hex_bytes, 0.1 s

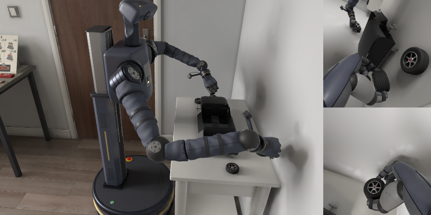R 413 635 797, 10 79 60, 99 -10 -4, 32, tips 15 14 124, 14 78 125, 6 44 64, -10 41 57, -22 41 52. L 328 713 1417, 42 88 -23, 7 22 97, 32, tips 15 -13 125, 15 -78 125, 6 -44 65, -10 -40 58, -21 -40 53. Base. Camera 758, 0 49 87, 100 0 0

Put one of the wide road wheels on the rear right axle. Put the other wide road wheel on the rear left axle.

8E47998397DE78C748D078008008008008008008008008008008008008008008007E77F77EF7D38ED718D1D8008008008008008008007F97ED7FF7F67F27FB7F47F3800800800
